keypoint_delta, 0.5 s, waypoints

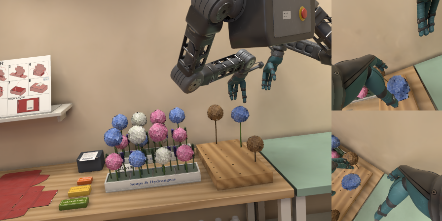R 487 277 1638, -19 84 -52, -20 48 85, 96, tips 15 -12 123, 21 106 124, 4 106 125, -13 107 122. L 320 328 1577, 0 100 -1, 29 -1 -96, 94, tips 15 7 124, 24 -102 126, 6 -101 125, -10 -41 66. Base. Camera 617, -2 21 98, 99 11 0

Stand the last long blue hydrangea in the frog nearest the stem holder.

R500500500 L498577500500500496500500505t500500500i500500500m500500500r500500500 B500500500
